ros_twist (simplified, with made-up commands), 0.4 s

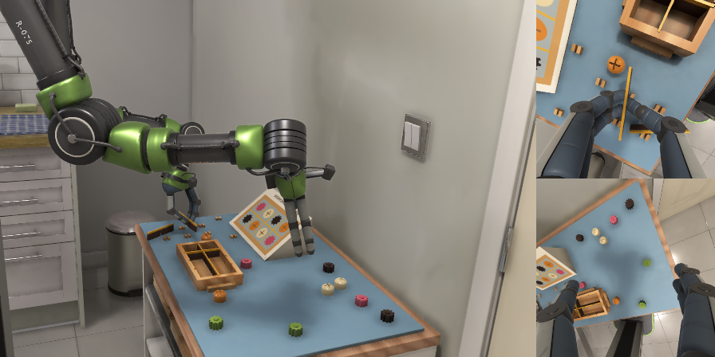R 628 -204 249, 25 23 -94, 0 -97 -24, 126, tips 0 -75 146, 12 74 147, -12 74 147. L 392 259 67, 25 -8 -97, -81 -57 -16, 0, tips 0 7 144, 12 -6 147, -12 -7 146. Base. Camera 441 -1228 683, 11 94 -31, 99 -10 5

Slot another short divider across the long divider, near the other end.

right_twist: {linear: {x: 0.000, y: 0.000, z: 0.000}, angular: {x: 0.00, y: 0.00, z: 0.00}}
right_gripper: {position: 0.126}
right_thumb: {thumb_x: 0.000, thumb_y: 0.000, thumb_z: 0.000}
right_index: {index_x: 0.000, index_y: 0.000, index_z: 0.000}
right_middle: {middle_x: 0.000, middle_y: 0.000, middle_z: 0.000}
left_twist: {linear: {x: 0.041, y: -0.140, z: 0.024}, angular: {x: -0.13, y: -0.07, z: 0.72}}
left_gripper: {position: 0.000}
left_thumb: {thumb_x: 0.000, thumb_y: 0.001, thumb_z: 0.003}
left_index: {index_x: 0.000, index_y: 0.003, index_z: -0.001}
left_middle: {middle_x: 0.000, middle_y: 0.000, middle_z: 0.000}
cmd_vel: {linear: {x: 0.000, y: 0.000}, angular: {z: 0.000}}
